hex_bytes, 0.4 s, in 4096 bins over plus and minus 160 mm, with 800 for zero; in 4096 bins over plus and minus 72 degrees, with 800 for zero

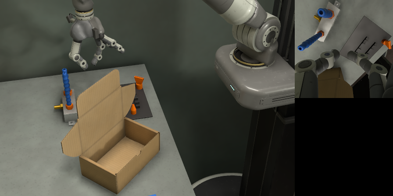R -219 840 1343, -1 100 0, 76 1 65, 17, tips 0 -22 175, 30 121 160, 0 18 177, -30 124 158. Base. Camera 1040, -1 60 80, 100 2 0

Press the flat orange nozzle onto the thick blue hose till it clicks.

784C169E67FC8036F7DDB8008008008008007FF800800800800800800800800800
